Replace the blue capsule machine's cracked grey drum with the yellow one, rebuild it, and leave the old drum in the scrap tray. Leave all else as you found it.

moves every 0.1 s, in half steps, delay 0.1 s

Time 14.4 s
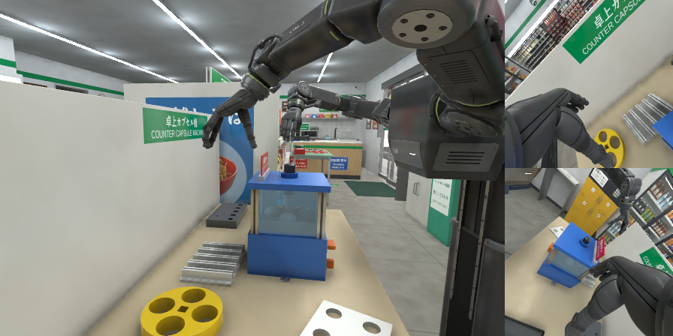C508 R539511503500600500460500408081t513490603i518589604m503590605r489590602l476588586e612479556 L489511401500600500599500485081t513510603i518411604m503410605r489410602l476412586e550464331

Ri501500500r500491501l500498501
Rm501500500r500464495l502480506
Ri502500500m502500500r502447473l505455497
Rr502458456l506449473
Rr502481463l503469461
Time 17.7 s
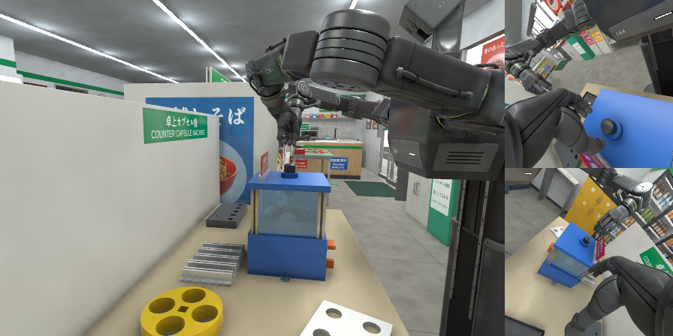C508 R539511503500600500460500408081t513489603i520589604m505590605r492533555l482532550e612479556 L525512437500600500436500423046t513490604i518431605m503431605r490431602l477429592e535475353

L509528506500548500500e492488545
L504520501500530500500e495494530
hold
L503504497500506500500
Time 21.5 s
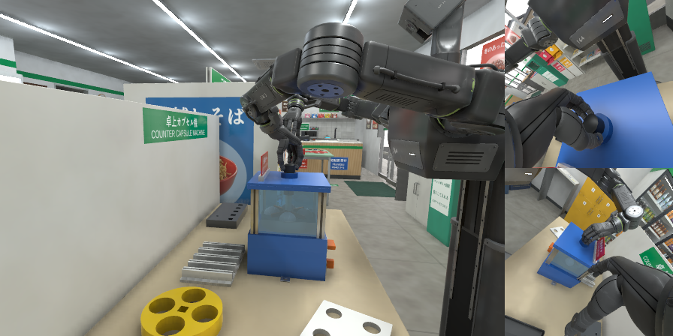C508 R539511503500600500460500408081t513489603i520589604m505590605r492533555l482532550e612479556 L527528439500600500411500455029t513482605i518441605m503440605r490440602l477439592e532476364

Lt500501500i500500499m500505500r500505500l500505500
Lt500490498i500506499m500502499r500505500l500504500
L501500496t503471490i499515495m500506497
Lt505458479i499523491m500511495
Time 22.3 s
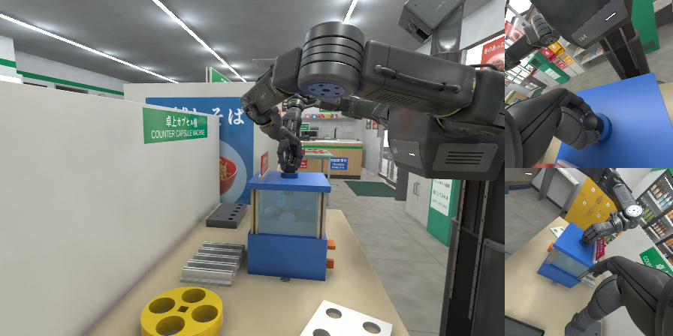C508 R539511503500600500460500408081t513489603i520589604m505590605r492533555l482532550e612479556 L526529439501600500414500448022t511477604i520443605m503443605r490449602l477447592e533476362

L505498495502412500500t510457474
L503498497502410500500t513457474e528456447
L502498498500410500500
L502498500500410500500
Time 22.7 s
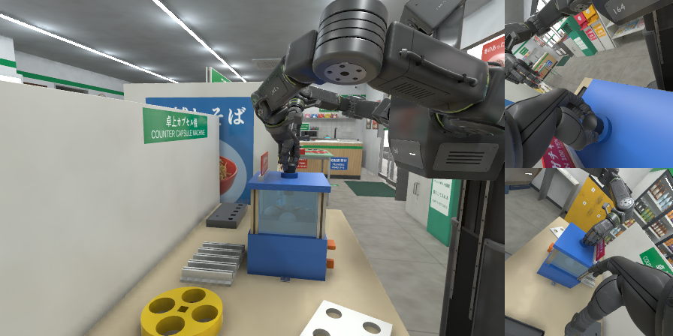C508 R539511502500600500460500408081t513489603i520589604m505590605r492533555l482532550e612479556 L527529439500600500450500414021t509477604i517442606m502444605r490450602l477448592e536471352

L504498499502426500500e531432490
L504498499502456500500
Lt506458474i500530487
hold
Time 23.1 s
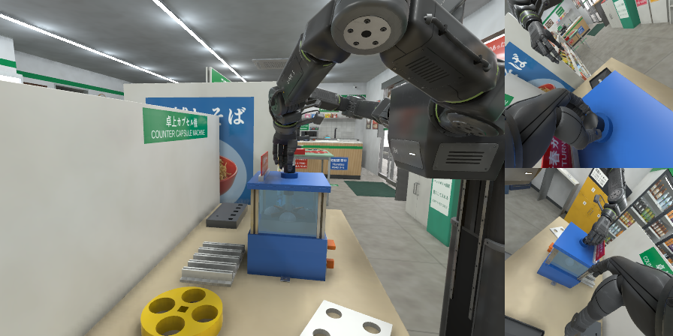C508 R539511503500600500460500408081t513489603i520589604m505590605r492533555l482532550e612479556 L526528439500600501492501400021t514477604i516441606m502445605r490450602l477448592e542460349

hold
hold
Lt504466484i498524491m501510496
Lt501487497i499508498m501504499
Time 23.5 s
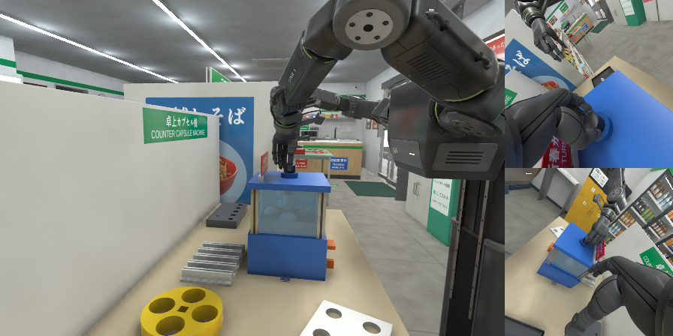C508 R538511503500600500460500408081t513489603i520589604m505590605r492533555l482532550e612479556 L526528439500600501494501400021t514477604i519442606m502445605r490450602l477448592e542459349

Lt500501500i499499500m500499500l500499500
Li499498500m500499500r500498500l500498500
Lt501501499i500498500m500498499r500497500l500497500
Li500498500m500498500r500497500l500497500
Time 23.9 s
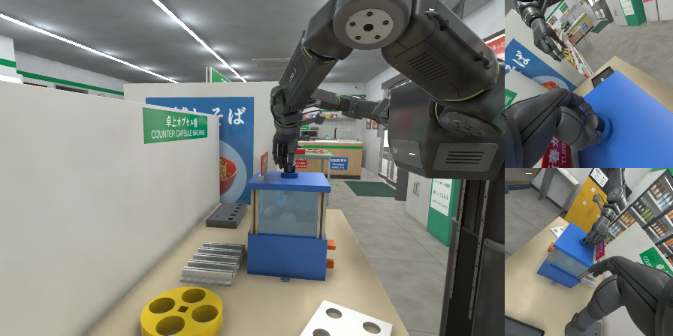C508 R539511503500600500460500408081t513489603i520589604m505590605r492533555l482532550e612479556 L526528439500600501494501400026t513480604i519440606m502443606r490450602l477447592e542459349

L502500498500500500500t501505500i500495500m500495500r500493500l500493500
Lt501508500i499494500m501492500r500490500l500489500
Lt500507501i499497500m501495500r500490500l500490500
Lt499502500i499500499
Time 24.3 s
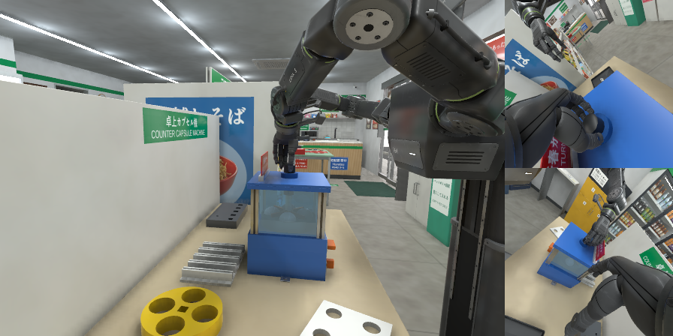C508 R539511503500600500460500408081t513489603i520589604m505590605r492533555l482532550e612479556 L527528439500600500493500400035t514484604i519435606m502438605r490442602l477439592e542459349

L502498500500502500500t499499500
L512498513500516500500
L523498524500532502500
L545498502500544502500t500499500
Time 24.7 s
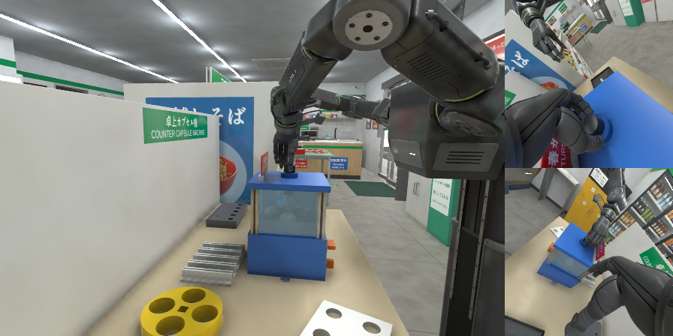C508 R539511503500600500460500408081t513489603i520589604m505590605r492533555l482532550e612479556 L527528440500600500491500400038t513486604i518435605m503436605r490436602l477434592e541460349

L558498468500548500500e500530473
L543498436500550500500t501494500
L510500426500550500500t500498500
L463500453500550500500
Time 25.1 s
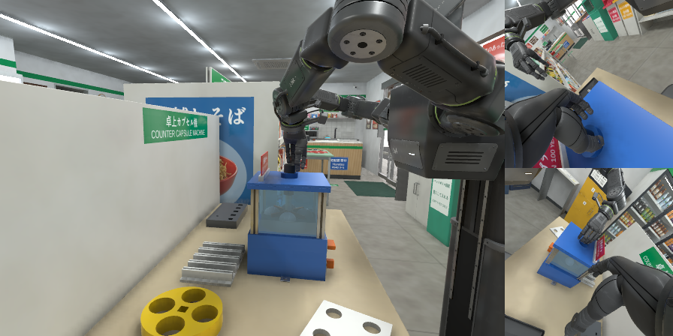C508 R539511503500600499460500408081t513489603i520589604m505590605r492533555l482532550e612479556 L534528438500600500466500406038t513486604i518435605m503436605r490436602l477434592e540465347

L432500491500548498500e471540537
L420502529498538498500
L423502553500522500500r499509499l500503500
L459502565500508500500m499508499r499512499
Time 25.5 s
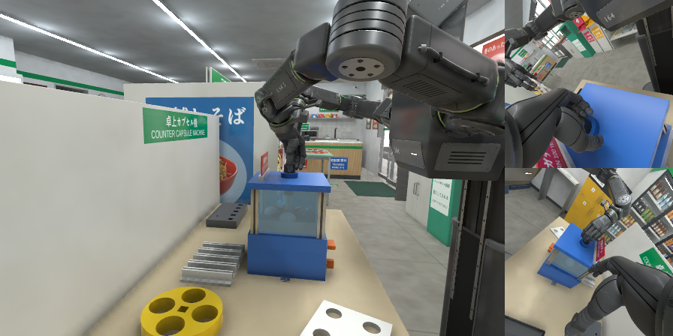C508 R540511503500600500460500408081t513489603i520589604m505590605r492533555l482532550e612479556 L528528434500600500440500420040t513485604i518435605m504429606r491426603l477433592e537472349

L507502563i498507500m500510498r499504499
L548500531i498508500m500503499r499500500e498488520
L567496492i499502500m500499500l500499500e510480482
L568496453
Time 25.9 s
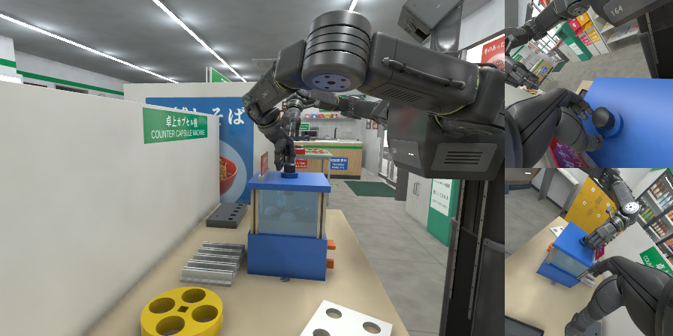C508 R538512503500600500460500408081t513489603i520589604m505590605r492533555l482532550e612479556 L524529444501600500437501422036t513485604i518436605m503437605r489437602l477434592e534473359

L559498429r500499500
L531496423t509492500
L497498432t504495500
L460500469t501499500e503508488
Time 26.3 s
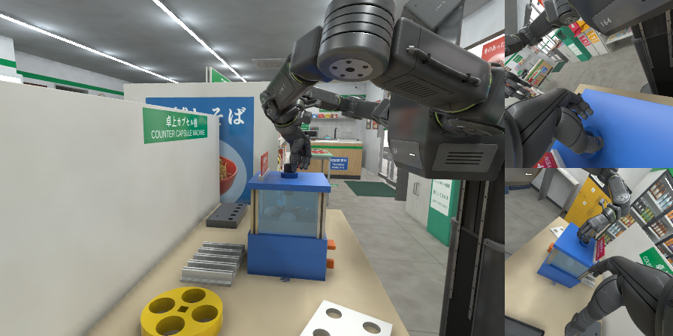C508 R539511503500600500460500408081t513489603i520589604m505590605r492533555l482532550e612479556 L534528435500600501438500422038t512486604i517436605m503436605r489436602l477434592e538471348

L437500509t499500500
L427502541r500501500
L427502560r499509500l498504501
L461502567m499508499r499513499
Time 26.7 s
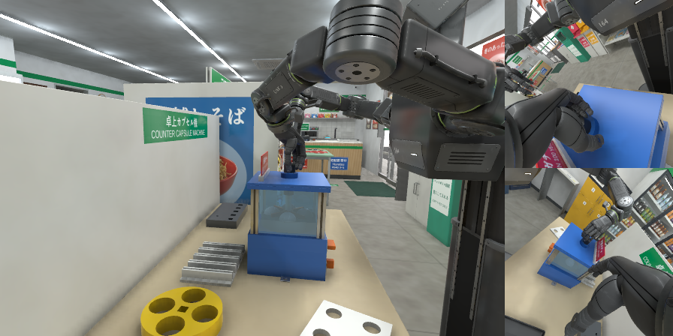C508 R540511503500600500460500408081t513489603i520589604m505590605r492533555l482532550e612479556 L527528434501600500436501423040t513485604i517436605m505429606r490426602l478433591e537473350

L505502562m499511499r500505500l499500500e488488555
L548500533i499508500m500503500r499500500
L569496495i500502500r500498500
L570494454m500499500
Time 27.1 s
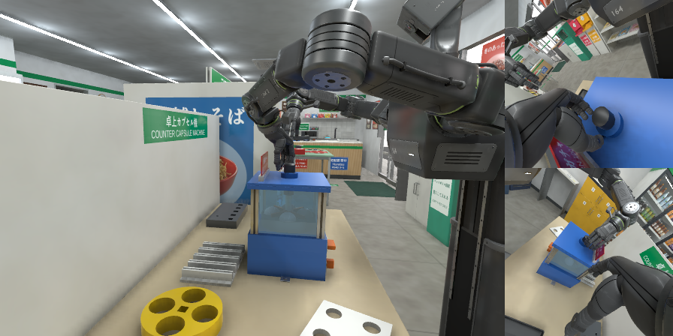C508 R538512503501600500460500408081t513489603i520589604m505590605r492533555l482532550e612479556 L524528444501600500437501422036t513485604i518436605m503437605r489437602l476434592e534472359

L559496429i500499500m500499500
L532498421500500500500t509491501e526498428
L497500432t504495500e520504447
L460500469t501499500e503508488
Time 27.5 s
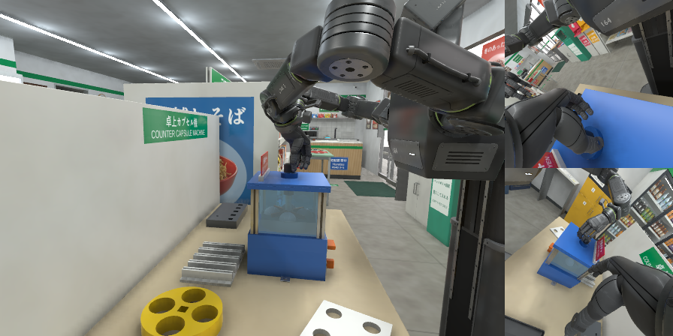C508 R539511503500600500460500408081t513489603i520589604m505590605r492533555l482532550e612479556 L534528435500600501438500422037t512486604i518436605m504436605r490436602l476434592e538471348

L437500509t499500500e486512528
L427500541l500503500e474510560
L427502560r499508500l500504501
L460502569r499513499
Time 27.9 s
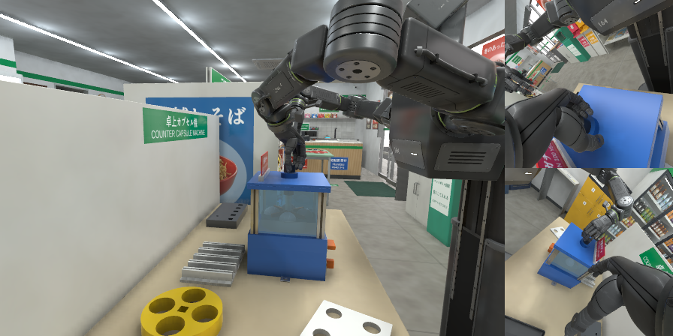C508 R540511503500600500460500408081t513489603i520589604m505590605r492533555l482532550e612479556 L528527433501600500436500423040t513485604i518436605m505430606r491425602l477433591e537472350

L504502564m499511499r499506499l499500500
L546500533i498508499m499503499r499501500l500499500
L567496492i500502500r500498500e511480480
L568496452m500499500
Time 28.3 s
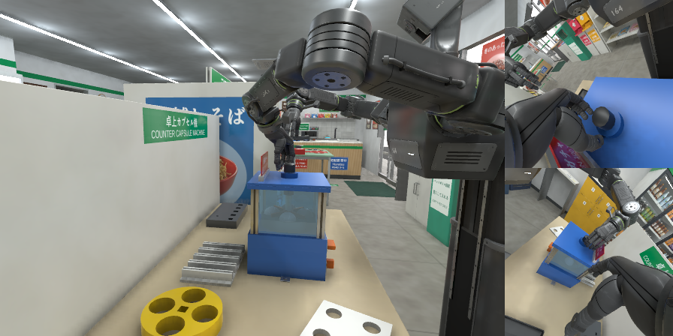C508 R538512503501600500460500408081t513489603i520589604m505590605r492533555l482532550e612479556 L524528444501600500437500422036t513485605i517436605m503437605r489437602l477434592e534473359

L559498429i500499500r500499500
L531498423t508492500
L496498434
L460500469t501499500e503508486
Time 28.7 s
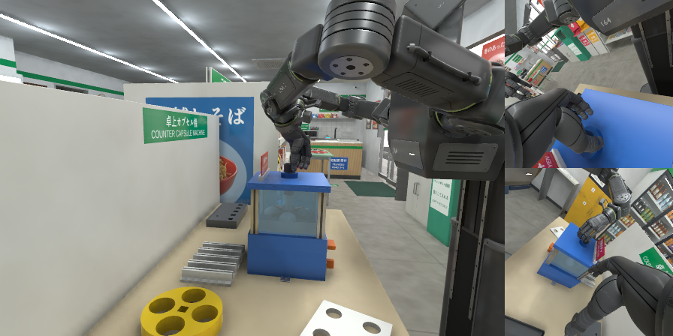C508 R539511503500600500460500408081t513489603i520589604m505590605r492533555l482532550e612479556 L534528435499600500438500422037t512486604i517436605m503436605r490435602l477433592e538470349

L439500509
L427502541t499501500l499503500
L426502557r499509500l498504500
L449502554r499513499
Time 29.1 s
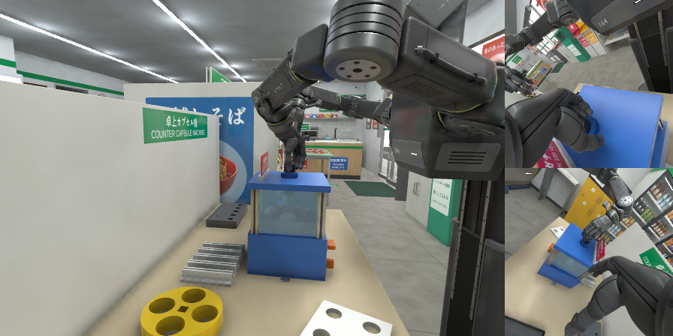C508 R540511503500600500460500408081t513489603i520589604m505590605r492533555l482532550e612479556 L528527433500600500436500423040t513485604i517436605m505430606r491425602l478433592e537472350

L480502543m499511499r499506500
L505500524i499510500m500503499r499500500l500499500
Li500504500e500492510
L514496503i500501500m500499500r500498500
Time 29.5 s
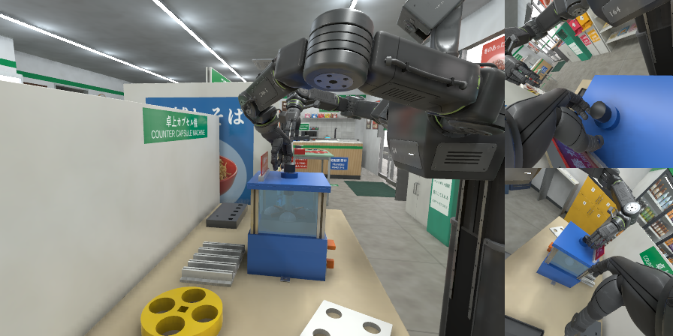C508 R538512503500600500460500408081t513489603i520589604m505590605r492533555l482532550e612479556 L521528441501600500437500422037t513485604i517436605m504437605r489437602l476434592e534473358

Li500499500
L502500498
Li500499500
hold
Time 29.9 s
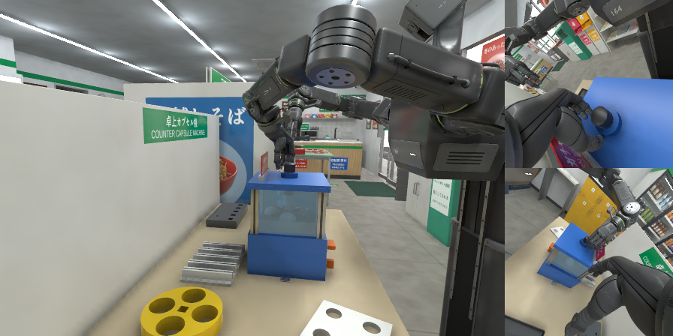C508 R539511503500600500460500408081t513489603i520589604m505590605r492533555l482532550e612479556 L522528442500600500437500422037t513486604i518437605m504436605r489436602l477434592e534472358

hold
hold
hold
hold
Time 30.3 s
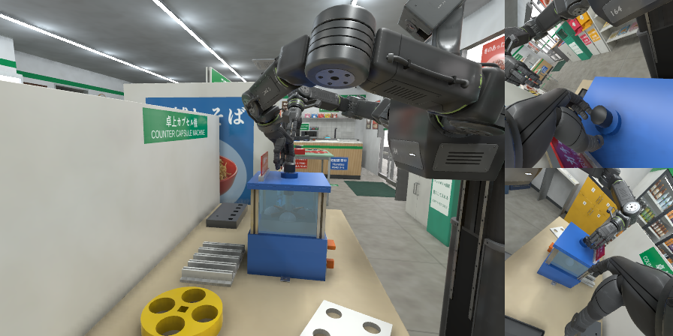C508 R539511503500600500460500408081t513489603i520589604m505590605r492533555l482532550e612479556 L522528442500600500437500422037t513486604i518436605m504436605r489436602l477434592e534472358

hold
L512500511
L526500520
L543498509
L553498483e510486474
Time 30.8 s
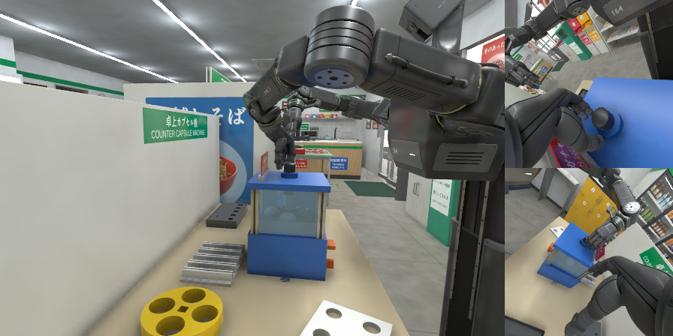C508 R539511503500600500460500408081t513489603i520589604m505590605r492533555l482532550e612479556 L524528444500600500437500422037t513486604i518436605m504436605r489436602l477434592e534472359

L558498449e519486443
L555498426t506496500e527488426
L534498419t510491501
L501498431
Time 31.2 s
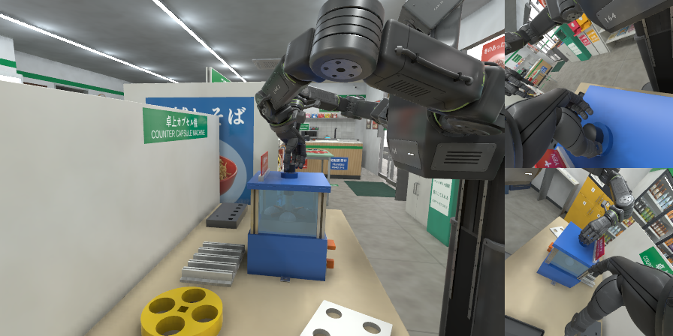C508 R538512503500600499460500408081t513489603i520589604m505590605r492533555l482532550e612479556 L532528439500600500437500422041t509490604i518436605m504436605r489436602l477434592e537470352

L462498469t501499500
L437500509t499501500
L425500541e474508562
L427502560r499508499l499503501
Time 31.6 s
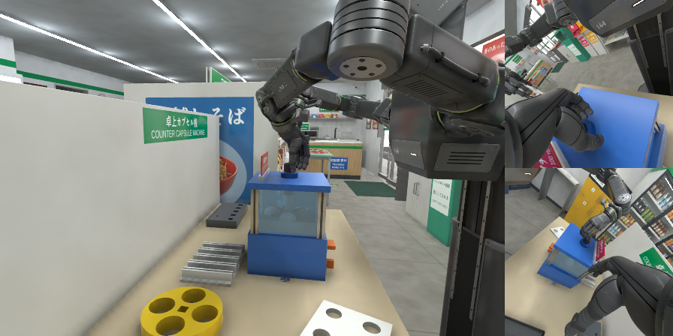C508 R539511503500600500460500408081t513489603i520589604m505590605r492533555l482532550e612479556 L530527431500600500437500423036t513485604i518436605m504436605r491428603l478431591e538472347

L461502567r499513499
L506502565i498507500m499511499r500505499
L546500533i498508500m500503500r500501500
L567496494i500502500r500498500e511480480
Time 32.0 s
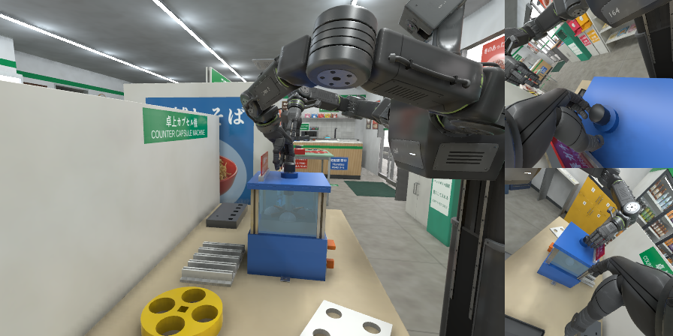C508 R538512503500600499460500408081t513489603i520589604m505590605r492533555l482532550e612479556 L522528442501600500437500422038t513485605i518434605m504436605r490437602l477434592e534473359

L568496452m500499500
L559496429
L531498423t508492500i500499500
L496498434
